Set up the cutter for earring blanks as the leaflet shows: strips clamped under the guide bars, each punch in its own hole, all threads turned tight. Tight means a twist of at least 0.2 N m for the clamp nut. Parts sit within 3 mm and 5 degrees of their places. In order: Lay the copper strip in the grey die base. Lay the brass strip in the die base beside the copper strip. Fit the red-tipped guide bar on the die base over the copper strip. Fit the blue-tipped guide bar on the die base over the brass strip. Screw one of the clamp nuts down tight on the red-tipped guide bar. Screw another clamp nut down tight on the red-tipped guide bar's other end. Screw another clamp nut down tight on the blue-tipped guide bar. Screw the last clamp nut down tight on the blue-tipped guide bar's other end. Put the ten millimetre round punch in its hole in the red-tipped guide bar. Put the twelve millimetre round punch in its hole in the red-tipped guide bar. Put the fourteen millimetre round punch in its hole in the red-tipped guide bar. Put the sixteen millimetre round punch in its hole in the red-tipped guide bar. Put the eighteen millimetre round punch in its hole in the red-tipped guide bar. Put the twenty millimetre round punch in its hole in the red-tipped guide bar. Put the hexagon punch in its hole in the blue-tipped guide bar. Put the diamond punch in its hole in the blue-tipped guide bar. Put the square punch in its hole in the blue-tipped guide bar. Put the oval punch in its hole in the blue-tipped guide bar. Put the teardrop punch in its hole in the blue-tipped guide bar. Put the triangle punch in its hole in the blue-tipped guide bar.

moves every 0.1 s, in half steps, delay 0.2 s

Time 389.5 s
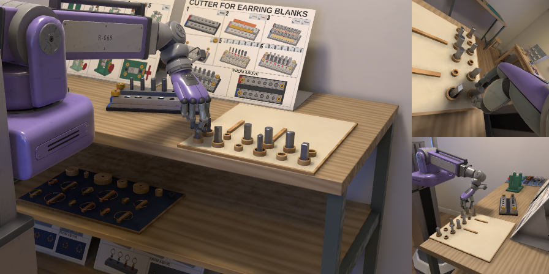C522 R493645635500600500555500416018t515531622i524564623m507564623r492531578l482532570e462589635

Rt500505500i500499500m500494500
R500500500t501504498i500499500m499498499l501500500
Rt501508496i499497499m499496497r500499496l501499497
Rt501506497m499497497l502499496
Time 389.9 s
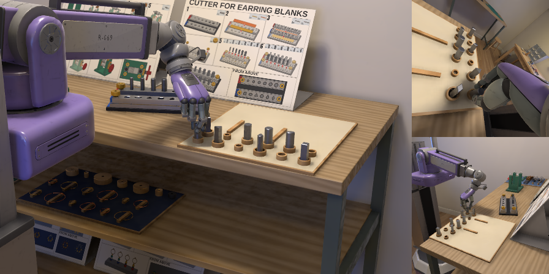C522 R493645635500600500555500416012t515533623i524560622m507560624r492531578l482532570e462589635

Rt500504498i499497499m500497498r500499496
Rt500504499r500499496l501499497
R501496497r500499496l501500497
R501492497r500499496
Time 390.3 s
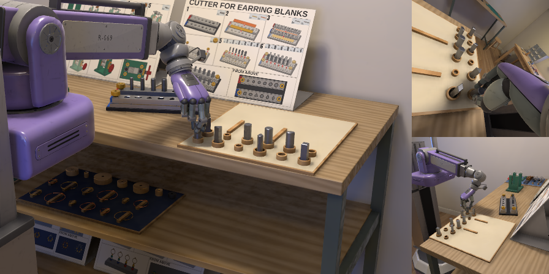C522 R493645635500600500555500416011t515534622i524561622m506560623r492530575l483531566e462590635

R500488500t500505498r500500496l501500498
R500480500l500500498
R499474498r499500497
R501468497t500506498r499500497
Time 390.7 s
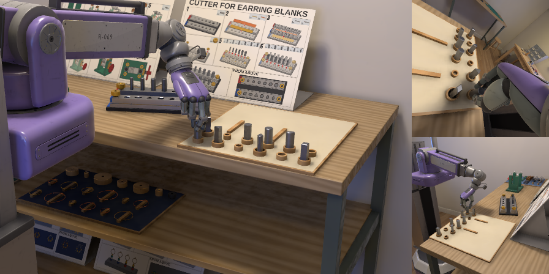C522 R493643635500600500555500416012t515533622i523560622m506560623r492529570l483531563e462589635

R501464497r500500497l501500499
R502468499t501507498i500496499m500497499r500500497l501500499
R499476498r500500497l501500499
R499486498r500500497
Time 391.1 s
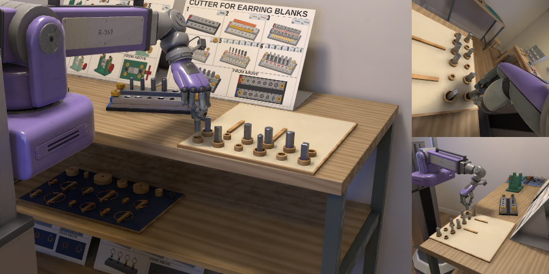C522 R493637635500600500555500416011t515534621i523560622m506560623r492529568l483531561e462584635

R499494498l501500499
hold
R502498499
hold
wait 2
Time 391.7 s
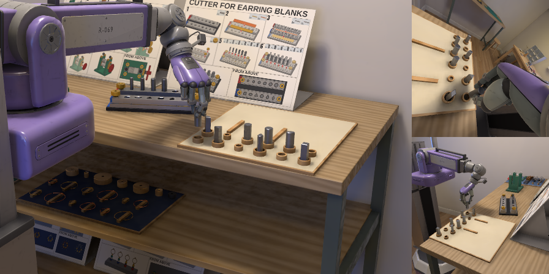C522 R493635635500600500555500416011t515534621i524560622m506560623r492529566l483531559e462581635

R499498503
R496498512
R492498535500498500500
R486498559500496500500
R479500587500496500500
R476500605501496502500
